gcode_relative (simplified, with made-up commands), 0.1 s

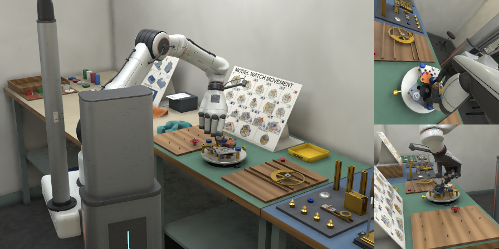R 242 -517 82, -1 0 -100, -87 49 1, 12, tips 24 43 154, 25 90 157, 9 62 105, -14 57 94, -30 55 84. Base. Camera -1591 372 872, 87 -36 -34, -38 -92 0

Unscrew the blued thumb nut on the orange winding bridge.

G91 G1 X-0.8 Y-1.9 Z-0.2 A0.0 B0.0 C0.0 S12.0
